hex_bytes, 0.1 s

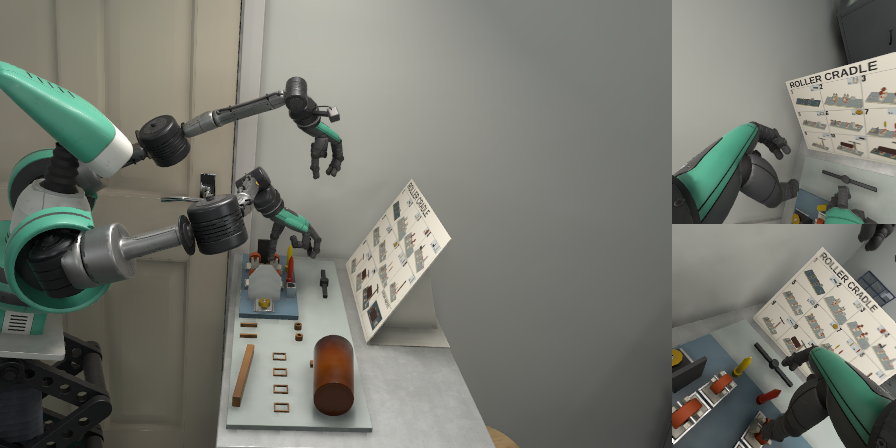R -39 683 1571, 4 100 1, 93 -4 35, 89, tips 15 -4 124, 23 99 127, 6 100 125, -10 40 66, -21 39 60. L 21 485 1633, 0 100 0, -67 0 -74, 37, tips 15 -21 124, 24 -73 125, 6 -73 125, -10 -40 66, -22 -39 59. Base. Camera 1648, 4 35 93, 99 -10 0

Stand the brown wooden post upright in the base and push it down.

7B67E37468037E28194928008008007FE7F48087FF7C18018008008008008008008008008008008008009C7800800800800800800800800800800800800800800800800800800
